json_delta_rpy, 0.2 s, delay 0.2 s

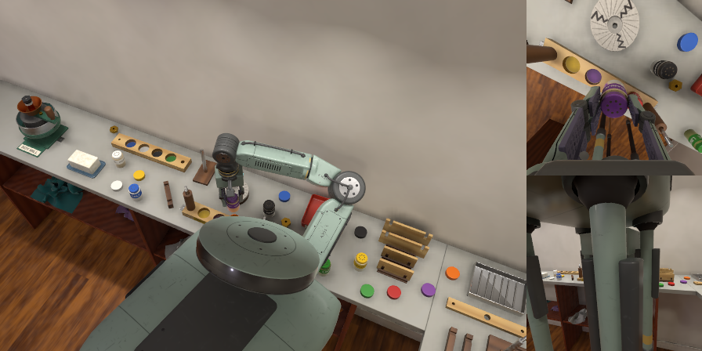R 402 338 160, 0 -1 -100, 70 -71 1, 40. Base. Camera -181 -299 1405, 46 39 -80, 64 -77 -1

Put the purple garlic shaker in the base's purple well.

{"arm": {"position": {"x": -8.0, "y": 11.2, "z": -28.5}, "rotation": {"roll": 0.2, "pitch": -0.1, "yaw": 2.0}, "grip": 0.29}}
